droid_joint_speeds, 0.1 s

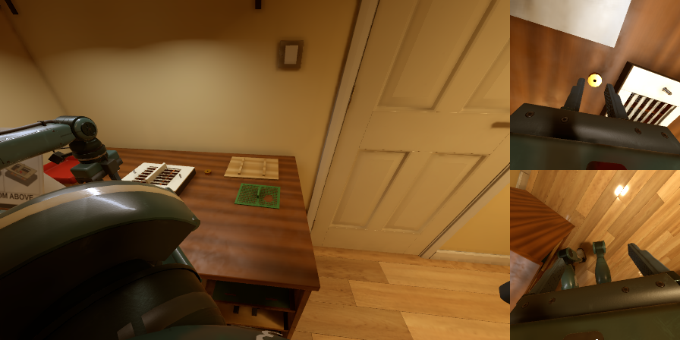R joints 111 45 -89 114 -70 98 -110, 384 -163 167, 0 0 -100, 0 -100 0, 110. L joints 80 134 -86 94 97 -86 91, 66 675 51, 0 0 -100, 74 67 0, 36. Torso joints 247. Base. Head 45 34. Camera 92 62 413, 59 59 -56, 71 -71 0

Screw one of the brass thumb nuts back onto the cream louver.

[0.00, 0.00, 0.00, 0.00, 0.00, 0.00, 0.00, 0.00, 0.05, -0.04, -0.19, -0.01, -0.05, 0.16, 0.01, 0.67, 0.000, 0.000, 0.000, 0.00, 0.00, 0.00]
